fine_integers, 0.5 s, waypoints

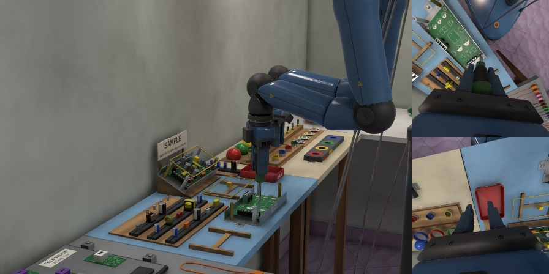R 423 -230 124, 0 0 -100, -10 100 0, 32. L 294 179 160, 0 -1 -100, -73 69 -1, 31. Base. Camera -392 1637 650, 49 -84 -24, -86 -50 -1
42255,-23013,12432,-1510,31377,-28,3237,29427,17930,15986,12436,-28829,104,3052,0,0,0

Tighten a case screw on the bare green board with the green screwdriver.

42234,-23027,12450,-1510,31376,-29,3237,29534,17713,15853,-4508,-31109,-9,0,-41,2,0
